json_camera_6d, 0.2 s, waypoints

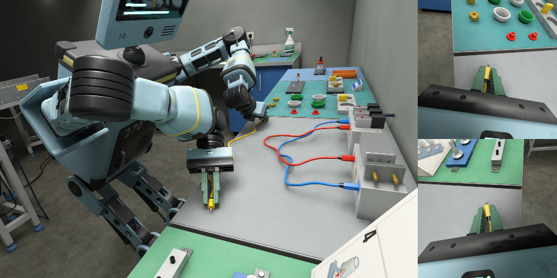R 5 138 573, 1 88 -47, -99 6 9, 13. L 222 -87 1018, 61 28 74, 72 20 -67, 13. Base. Camera 374, -11 -91 -41
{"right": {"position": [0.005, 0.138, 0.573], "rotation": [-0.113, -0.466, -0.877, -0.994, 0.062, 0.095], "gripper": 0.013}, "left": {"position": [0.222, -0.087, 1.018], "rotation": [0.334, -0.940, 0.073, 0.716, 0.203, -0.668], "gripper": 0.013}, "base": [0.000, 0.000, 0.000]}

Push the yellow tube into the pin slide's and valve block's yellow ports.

{"right": {"position": [0.006, 0.126, 0.568], "rotation": [-0.108, -0.467, -0.878, -0.994, 0.065, 0.087], "gripper": 0.000}, "left": {"position": [0.222, -0.099, 1.010], "rotation": [0.341, -0.937, 0.078, 0.710, 0.202, -0.675], "gripper": 0.000}, "base": [0.000, 0.000, 0.000]}
